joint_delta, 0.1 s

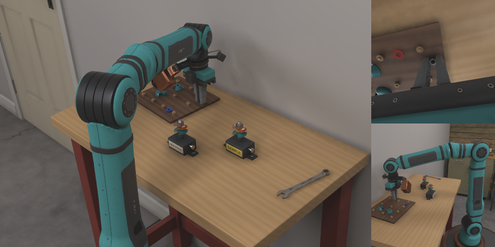R joints -32 -1 104 0 76 -151, 559 308 23, 0 0 -100, 5 -100 0, 12. Camera -361 -1001 957, 46 71 -54, 81 -59 -8

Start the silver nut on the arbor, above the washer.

R503483491500526497488
